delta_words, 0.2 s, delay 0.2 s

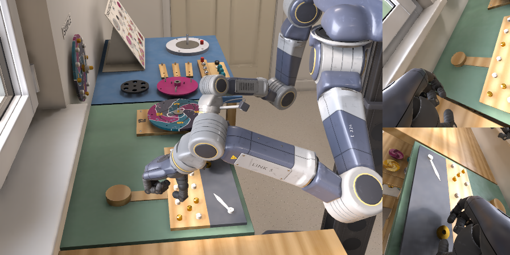R 41 754 1018, 0 100 0, -33 0 -94, 18, tips 16 24 106, 17 70 107, 6 44 75, -10 40 66, -21 39 59. L -56 620 718, 0 100 0, 82 0 -57, 12, tips 17 -28 107, 18 -66 108, 6 -43 74, -10 -40 66, -22 -39 60. Base. Camera 760, 0 52 85, 100 1 0

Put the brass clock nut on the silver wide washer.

R down 13 close 1t500500499i500500500m500499500r500500500l500500500 L right 0 open 1t500500500i500501500m500500500r500500500l500500500 B500500500
